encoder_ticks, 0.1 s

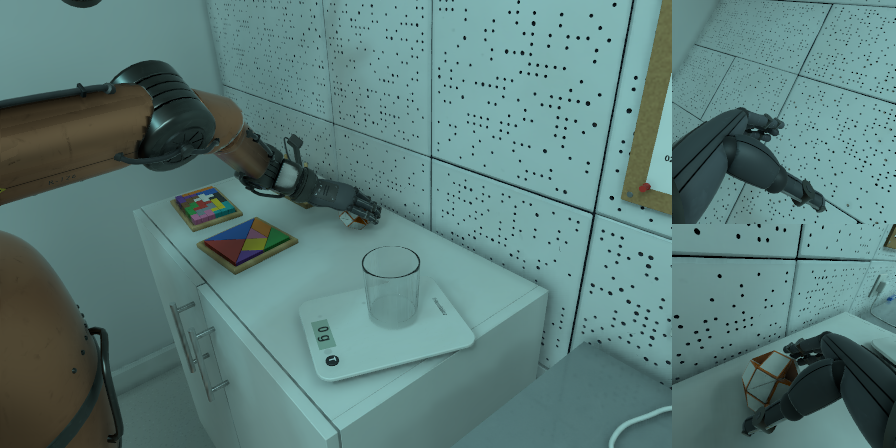R joints -10 91 18 54 60 -55 -11, 699 39 845, 59 30 -75, 47 -88 2, 81, tips 13 -11 103, 17 88 105, 3 90 106, -11 90 102. L joints -19 13 1 125 20 -65 37, 551 93 1350, 86 -51 2, -46 -80 -40, 81, tips 13 10 103, 18 -89 104, 3 -89 105, -11 -90 102. Torso joints 164. Camera 198 -670 1289, 47 74 -48, 81 -58 -9
1934,3079,2255,2666,2736,1427,1921,81,13,-11,103,17,88,105,3,90,106,-11,90,102,1834,2192,2056,3472,2272,1305,2469,81,13,10,103,18,-89,104,3,-89,105,-11,-90,102,164

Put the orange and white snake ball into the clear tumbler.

1932,3088,2255,2651,2736,1430,1918,81,12,-10,103,17,90,105,3,90,106,-11,90,102,1834,2192,2056,3472,2272,1305,2469,81,13,10,103,18,-89,104,3,-89,105,-11,-90,102,164
